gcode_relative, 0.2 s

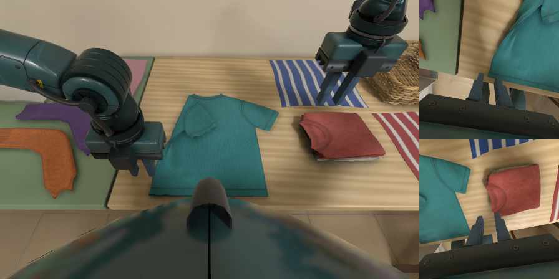R 421 -248 159, -1 0 -100, 0 -100 0, 23. L 302 135 74, 0 3 -100, 0 -100 -3, 23. Base. Head 0 52. Camera 104 0 424, 62 0 -79, 0 -100 0

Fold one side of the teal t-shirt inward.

T2 G91 G1 X-8.8 Y-11.3 Z-27.6 A-0.1 B0.0 C0.0 S23.1
